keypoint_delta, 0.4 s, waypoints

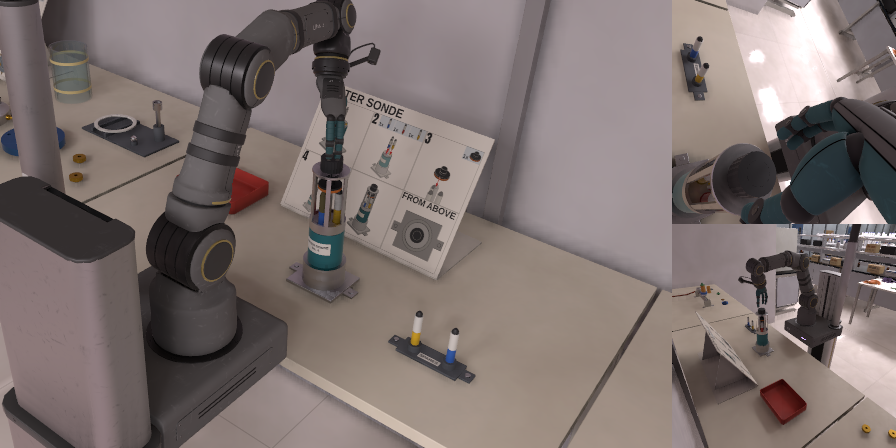R 36 585 1208, 1 99 11, 0 11 -99, 63, tips 13 2 104, 20 77 105, 5 77 105. Base. Camera 889, 4 53 85, 100 -7 0

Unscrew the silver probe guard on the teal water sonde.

R500510501499502484499498514t500510500i500490500m500492500 B501500500
